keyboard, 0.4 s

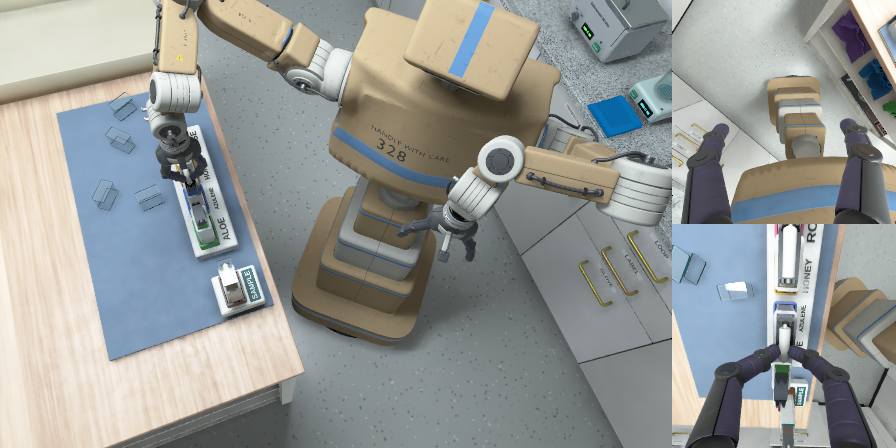R -241 1067 568, 0 100 1, 93 0 37, 6, tips 0 -12 146, 0 11 146. L 300 959 377, 0 100 0, -95 0 32, 126, tips 0 75 146, 0 -74 147. Base. Camera 1269, 9 91 40, 100 -10 0

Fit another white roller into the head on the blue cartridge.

R> f11 x6
